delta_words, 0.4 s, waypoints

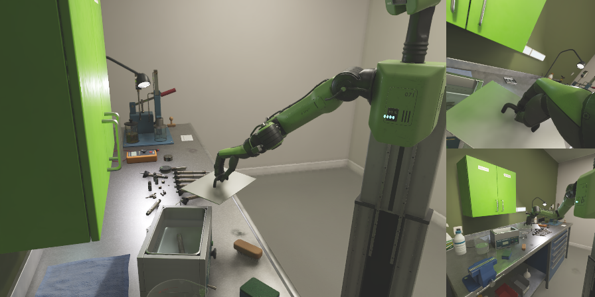R -3 473 1059, -30 95 -4, -85 -25 47, 0, tips 16 42 124, 21 54 125, 4 50 124, -12 49 122. Camera 701, 0 33 94, 100 -1 0

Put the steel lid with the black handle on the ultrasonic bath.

R left 73 up 21 near 141 tipaway 1 ccw 18 tipright 11t500512496i499490496m500499499r500499499
